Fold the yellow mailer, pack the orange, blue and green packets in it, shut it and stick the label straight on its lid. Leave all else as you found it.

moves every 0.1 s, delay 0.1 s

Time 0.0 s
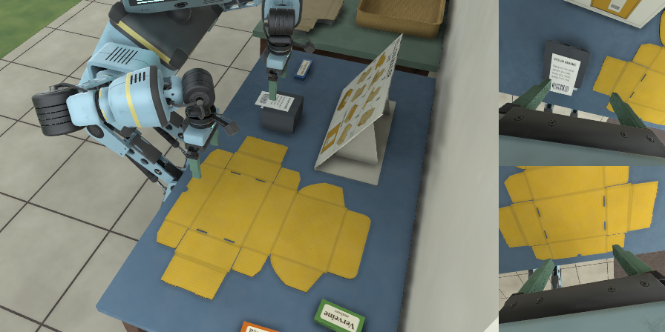C547 R474695442499600500469500405110e398649437 L524699524500600500470500405110e522655599

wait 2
R499500500
R498501499500501500500
R497502499501502499500
R497502499501502499500e495504499
R496503498501503499500e494503500
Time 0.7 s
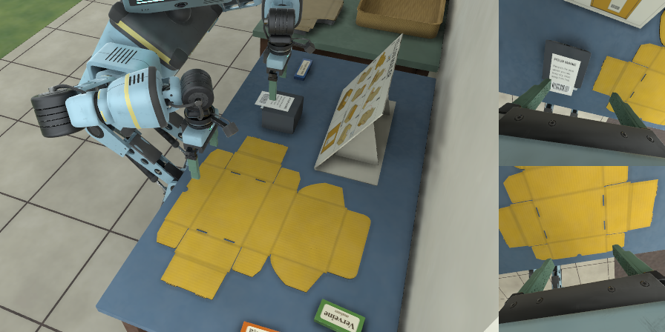C547 R473695441500600501468501405110e396651436 L524699524500600500470500405110e522655599

R495503498502504499500e493504500
R494504498502504499500e491507499
R494505499502504498500e491510498
R494506500503504498500e491513497
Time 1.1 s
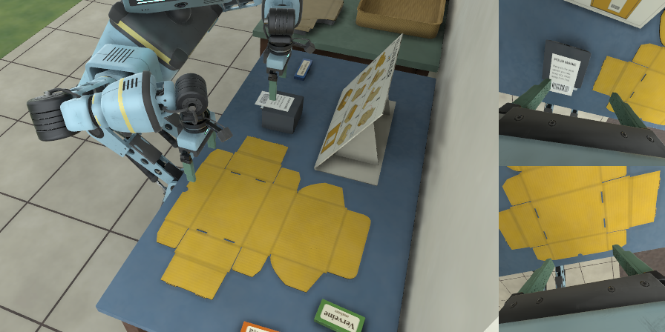C547 R471697441502600503462504407110e393654436 L524699524500600500470500405110e522655599

R494507500503504498500e491512498
R495508501503504498500e491513498
R496509503504505498500e492515497
R496510504505505498500
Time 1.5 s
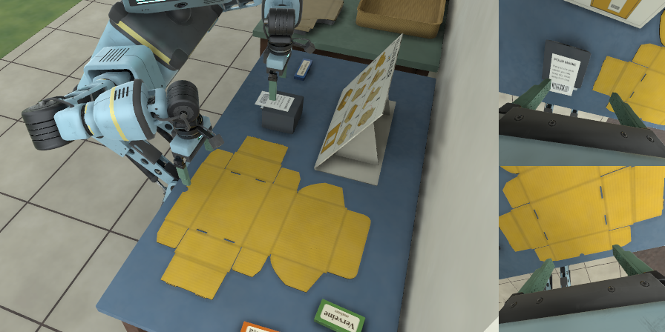C547 R469700441506599508457510410110e389660434 L524699524500600500470500405110e522655599

R497510505505504498500
R499510507504503498500e496517497
R501510510504503498500e499519496
R503511512505502498500e502521495
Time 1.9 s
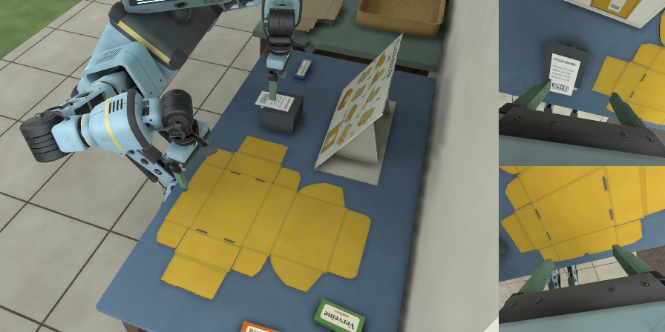C547 R468704444510598514452517414110e387669433 L524699524500600500470500405110e522655599

R505511513505501498500e502521495
R507510515505501498500e506520495
R508508517505501498500e508519495
R509507519504500498500e510517495
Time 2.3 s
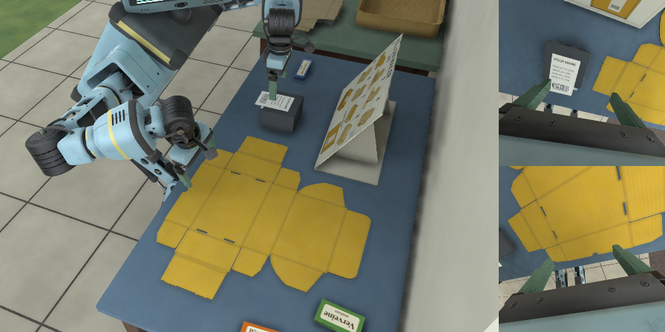C547 R470709450514597522451526417110e389677431 L524698523500600500470500405110e522654599

R510506521504498499500e513516495
R511505522503498499500
R511504522502498499500
R511503523502497499500e518509496 Le499500500
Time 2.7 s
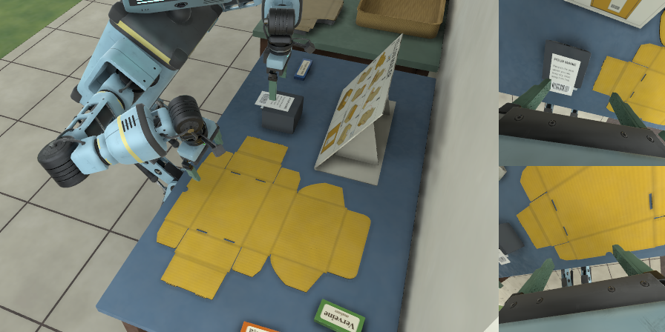C547 R475711459515595527453531417110e396684429 L524699523500600500470500405110e522655599

R511501524501496499500e518505496
R511499527500495499500e522502496
R510499525499496499500e522500497
R508499523498496499500e521497498
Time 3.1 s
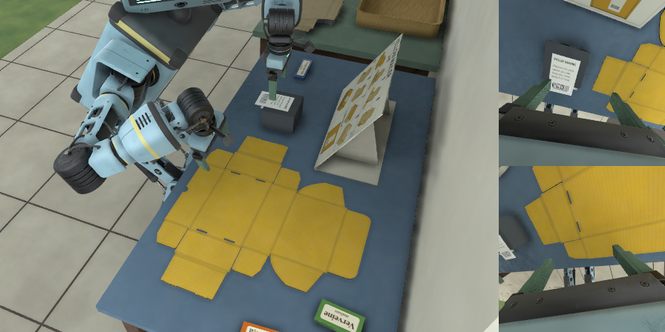C547 R479712470515595528458532415110e405685427 L524698524500600500470500405110e522654599

R507498522497496500500e522495498
R506497521497496500500e521492499
R505497519496496500500e520490500
R503497517495497500500e519488500
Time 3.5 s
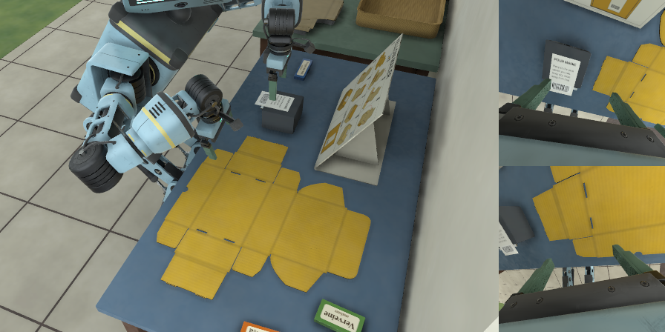C547 R482711480513596524463528411110e415682427 L524698524500600500470500405110e522654599

R502498515495497500500e517488501
R502498513494497500500e515487502 Le500500501
R501497512494498500500e513485502
R500497510494499500500e512484503
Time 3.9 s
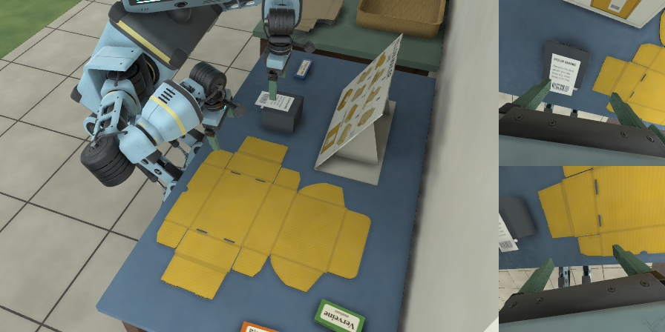C547 R483710486512598516468519407110e422676428 L524699523500600500470500405110e522654599

R500498508494499500500e510484503
R499498506494498500500e509484504
R499498505494499500500e507485503
R499498504495500499500e506487504
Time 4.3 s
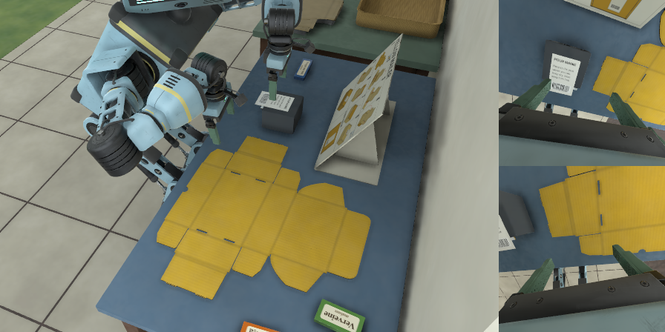C547 R483709489512599507469511405110e426669430 L524699524500600500470500405110e522654599

R499499503495500499500e504488503
R499499502495500500500
R499499501496500500500e503490503
R499499500497500500500e502490504
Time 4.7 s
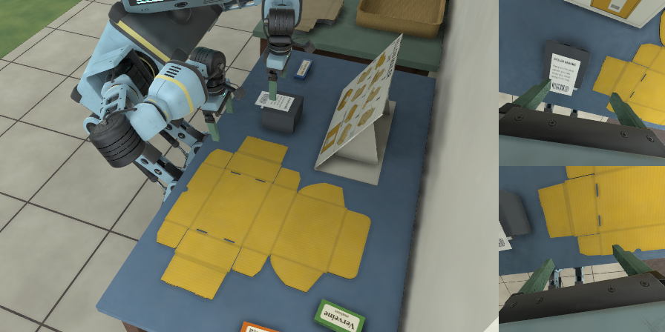C547 R483708491513599500469504405110e428664431 L524699524500600500470500405110e522654599

R499499500497500500500e501492502
Re501496501
R499500500499500500500
hold
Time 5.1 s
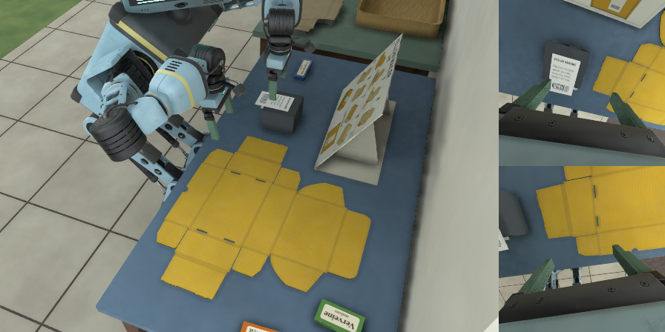C547 R482708490513599496469500405110e428662432 L524699524500600500470500405110e522654599

hold
hold
R500497500e503504499 L500497500e501503499
R500490501e509511498 L499490500e503505498
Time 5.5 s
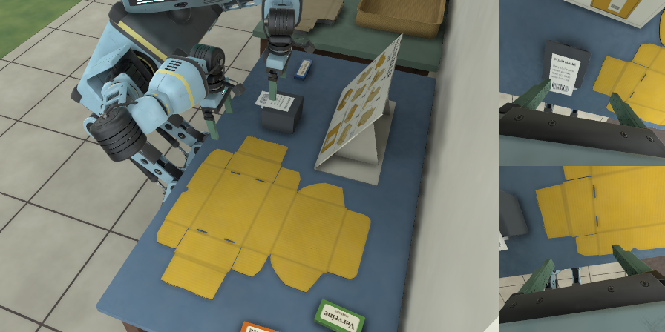C547 R482707491513599496469500405110e429663432 L524698523500600500470500405110e522655599

R500483500500500499500e513513498 L499482500e502501497
R500478500e513509499 L500477500e500495497
R500477500e513505501 L500477500e499491497
R500480500e512503502 L500481500e498490497
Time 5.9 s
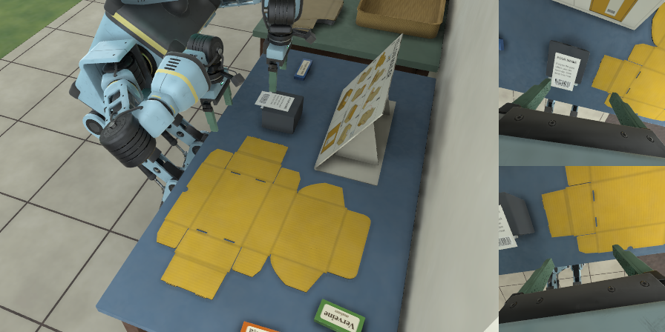C547 R482698491514599496469500405110e434667431 L524688524500600500470500405110e522653598

R500487499500500501500e511506503 L500487500e499493498
R500495499e509511503 L501495500e500500497
Re507509502 Le501503499
L500501500
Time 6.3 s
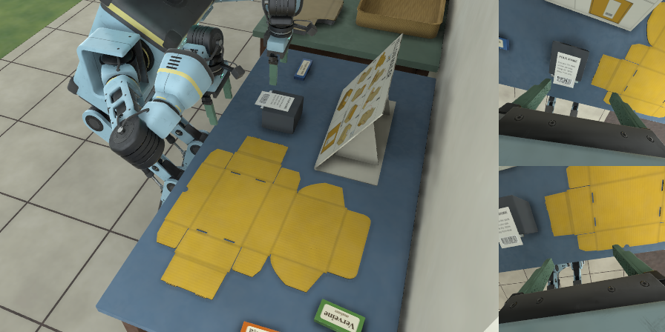C547 R482695490513599496469500405110e438670432 L524685523500600500470500405110e522652597

hold
hold
hold
B499498500
B497495500
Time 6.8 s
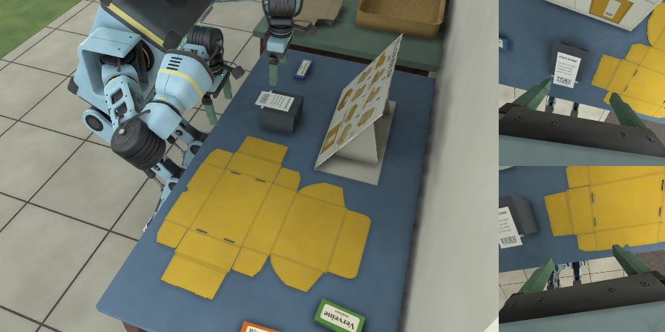C547 R482694490513599496469500405110e438670432 L524685524500600500470500405110e522652597

B494492499
B492489499
B490485499
R500500500 B488482499
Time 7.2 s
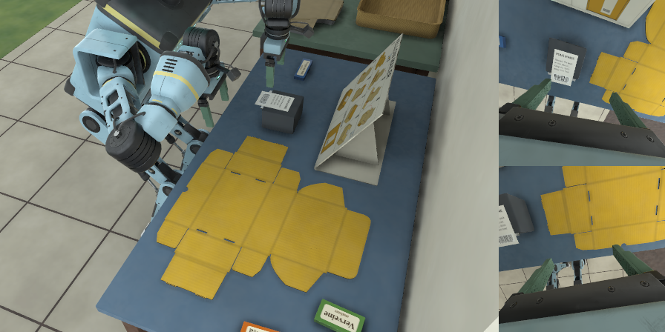C547 R478694487513599496469500405110e433670428 L520685520500600500470500405110e518652593

B486479498
B485476498
B483473498
B481471498
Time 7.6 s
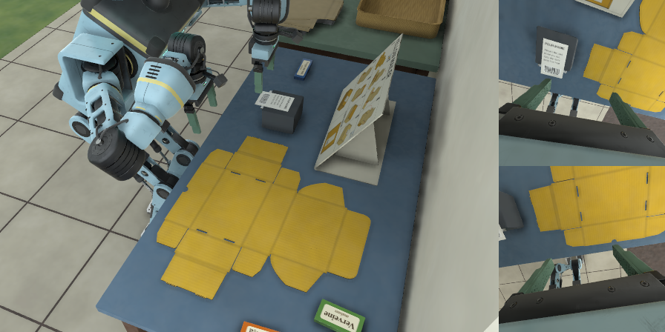C547 R468694480513599496469500405110e422670420 L511685512500600500469500405110e508652584

B479470498
B478468498
B478466497
B477464497
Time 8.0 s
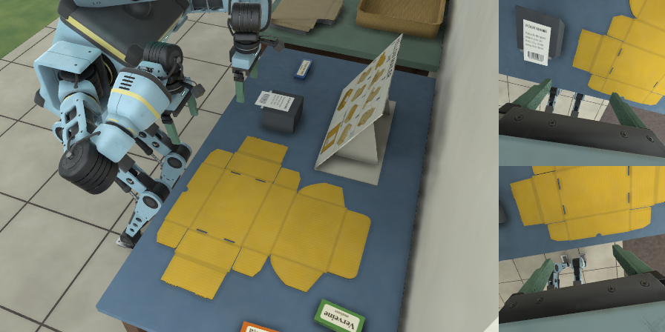C547 R455694469513599496468500405110e408670410 L497685502500600500468500405110e495652573

B476463497
B475462498
B474462497
B474462497
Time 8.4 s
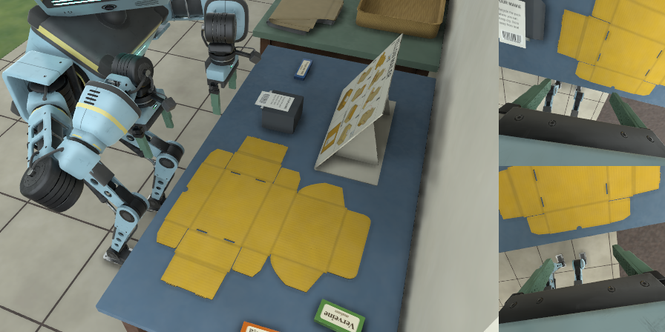C547 R438694456513599496467500406110e391670397 L481685488500600500468500405110e479652560

B475462497
B475462497
B475463497
B476464498
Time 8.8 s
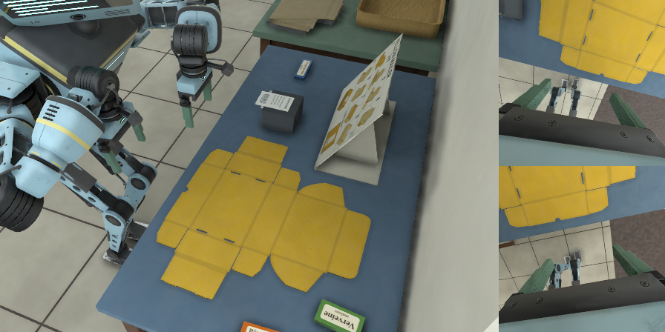C547 R421695443513599495466500406110e373670385 L464685475500600500467500406110e463652547

B477465498
B478467498
B480469497
B481470497
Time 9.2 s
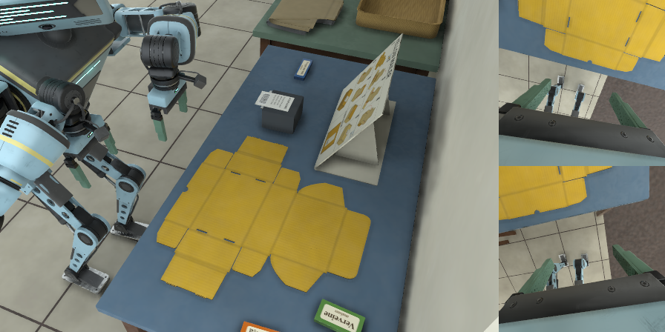C547 R406694432513599495466500406110e358670374 L449685463500600500466500406110e449652535

B482472498
B483475499
B485479499
B488482498
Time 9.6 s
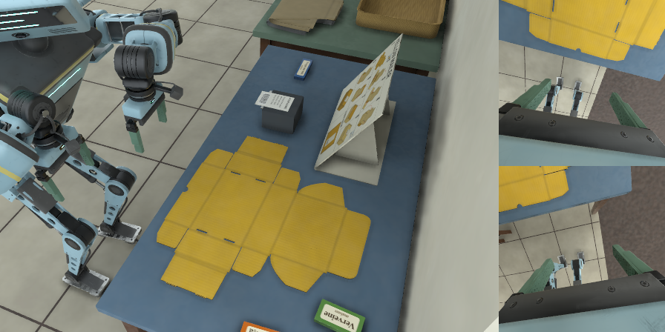C547 R394694423513599495465500406110e346670366 L437685454500600500465500406110e438652527

B490484498
B492487499
B494490500
B496494500
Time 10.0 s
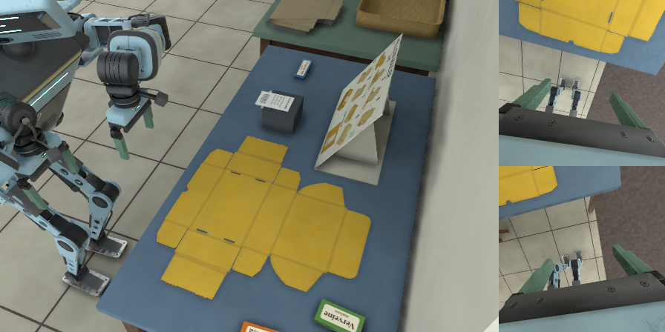C547 R387695418513599495465500406110e340670361 L431685449500600500465500406110e433652522

hold
hold
hold
hold
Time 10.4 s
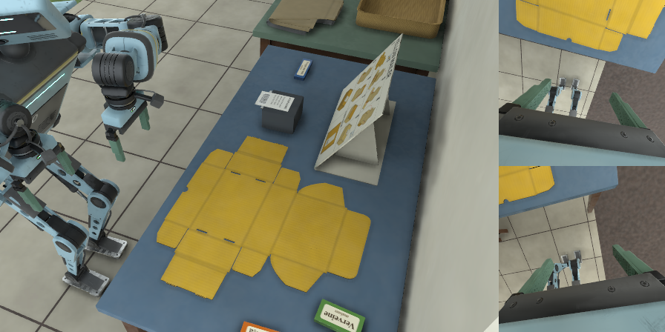C547 R387694417513599495465500406110e340670361 L430685448500600500465500406110e432652522

hold
R522504496500500500460e506494502 L517506510500500500460e505494514
R545508491500500500460e514487505 L536512520500500499460e509489526
R553509490499500499460e517486505 L544513524499500498460e511495529
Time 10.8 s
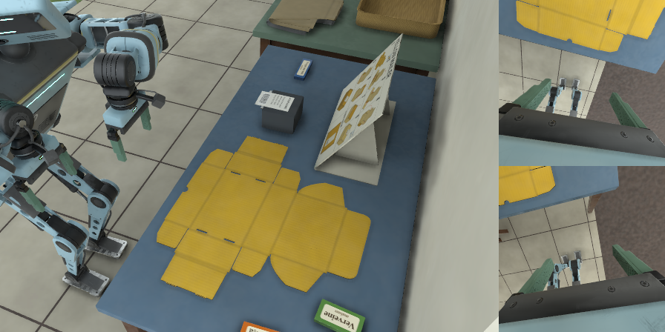C547 R393696416513599495465500406096e343668362 L435687451500600501465501406110e434650527

R553509489499501498460e520492508 L542513523498501497500e511502527
R552509488500501498460e525500510 L541513522498501496500e511508524
R552509489500501498460e526504512 L542513522499500495460e509510522
R552509489499500498460e527504513 L542514523499500495460e508508522
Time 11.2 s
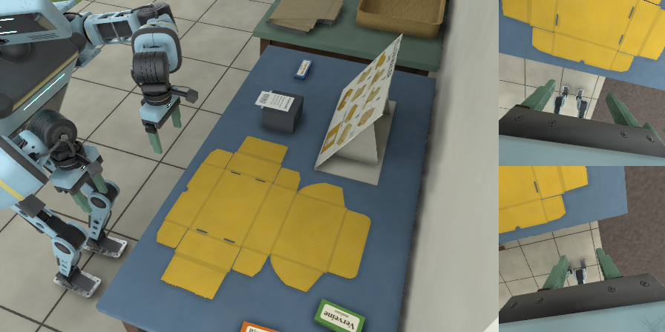C547 R416700411514599495464500407038e353666367 L453693461505600498464500407080e439652538

R552509489499500497469e528504515 L541514523498501496460
R552509489499501497500e528502517 L541513523498501496460
R552509489 L541513523499500495460
R552509489499501498500 L541513522498500495470
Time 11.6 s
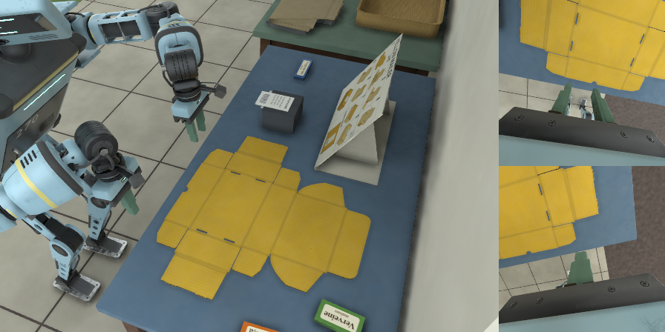C547 R439704407517598494463500407000e366667374 L472699472511599496463500407022e441656547

R552511490 L541514522498501496500
R552509490499500498500 L540512522498501496500
R548509490 L540512522499500496500
R530506494 L540513522499500497500
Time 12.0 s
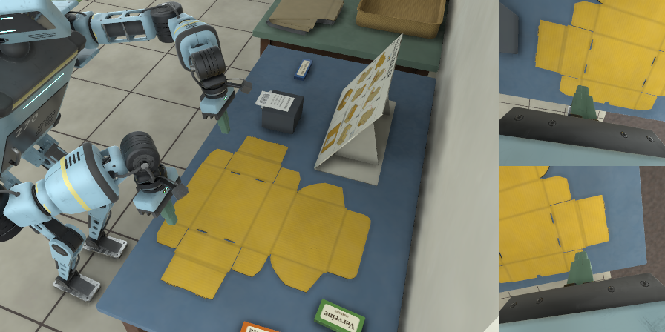C547 R461708402518598493462500407000e380668388 L490705482517598493462500407000e443660552

R511502498 L538513521
L524507514500500499500
L508502504
L501500500500500499500
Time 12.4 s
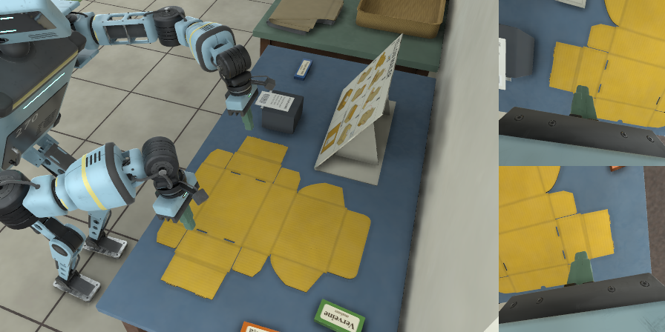C547 R467709401519598492462500407000e382668390 L503709489519598492462500407000e443663552

hold
L500500500
hold
R507505495499500497500 L508504497499500497500
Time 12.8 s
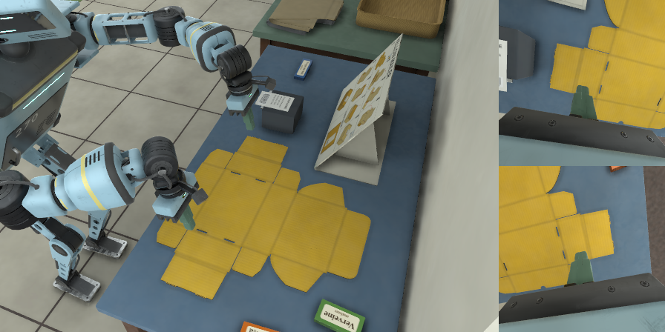C547 R467709401519598492462500407000e382668390 L503709489519598492462500407000e443663552

R521514486497500493500 L525513493497500493500
R532521479495501488500e503509504 L538521490495500488500
R536523477493501483500e501512500 L543523489493501483500
R535523477492501481500e497517498 L543523490492501481500
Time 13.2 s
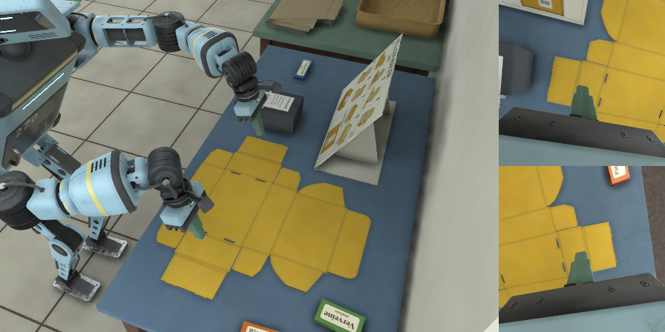C547 R477716394532594487462500408000e383673391 L515716486532594487462500407000e443668548

R534524477492500480500e499520499 L542523490491500480500
R530529479492500481500e497523499 L536529491492500481500
R522536486493501484500e497524500 L526536493494501484500
R512536492495501488500 L515536495495501488500
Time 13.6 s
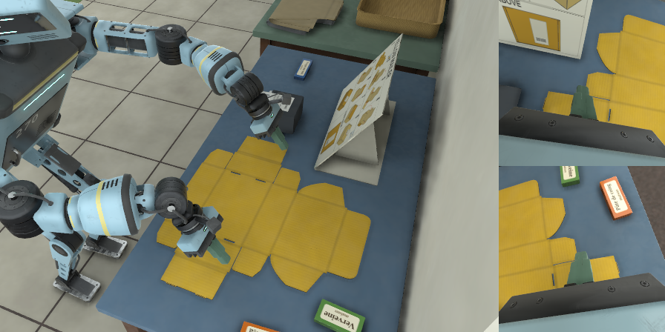C547 R490728385556580476461500408000e383682391 L531728482556580477462500408000e443679545

R504528498 L506528498
R500519500 L501519500
R500513500 L499512500
R500508500 L499509501
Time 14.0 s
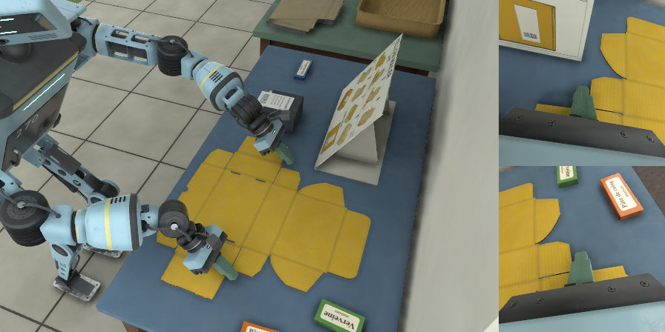C547 R492739384562574474461500408000e382688392 L534739481562574474461500408000e442685545

hold
R500501500
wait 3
R500503500
R500505500
hold
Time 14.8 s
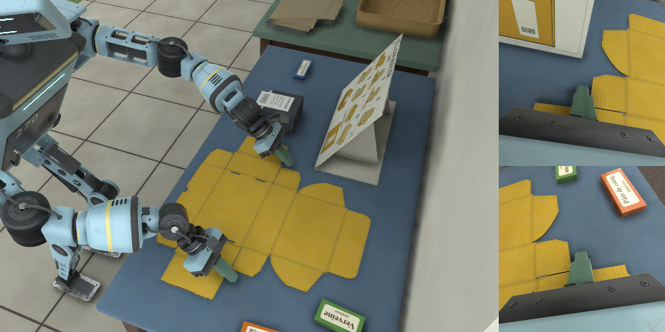C547 R492740384562574474461500408000e382688392 L534740481562574474461500408000e442685545

hold
R498503505 L495501498
R496501511 L489500496
R494501513 L487500496
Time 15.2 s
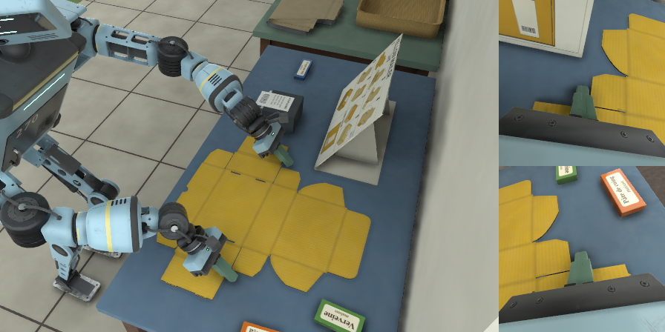C547 R491740386562574473460500408000e381688391 L532740481562574474461500408000e442684547

R491501511 L487500499
R479501511501499500500 L479500507500499501500
R466501515501498501500 L469500513
R461502518500497501500e473498473 L463501515500499501500
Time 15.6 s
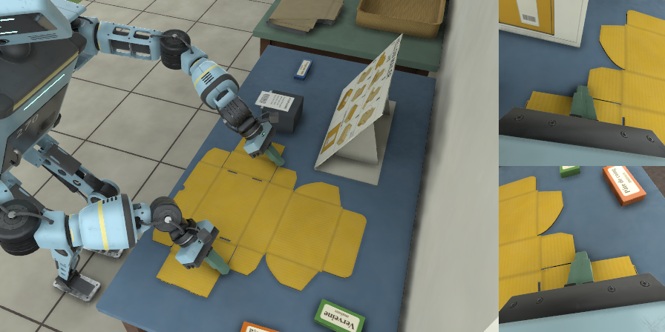C547 R483740391562574475462500408000e375689384 L522740483562574475462500407000e444682557

R461503517 L464501516500499500500
R461504517501498501500 L465502515500499500500
R461503516501498501500 L464502515500498501500
R465504515 L464502515e497495524
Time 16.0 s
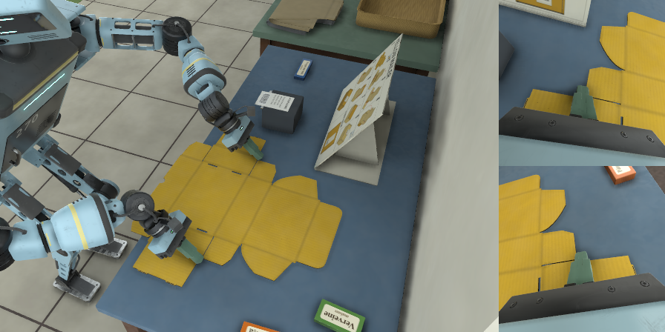C547 R465740399564573477465501406000e364689374 L506739490563573476464500407000e443681572

R471504513500498502500 L465502515500499501500
R479504509e490498493 L469503514500499501500
R486502505e493496495 L475502511501499501500
R495493500 L481502508501499501500
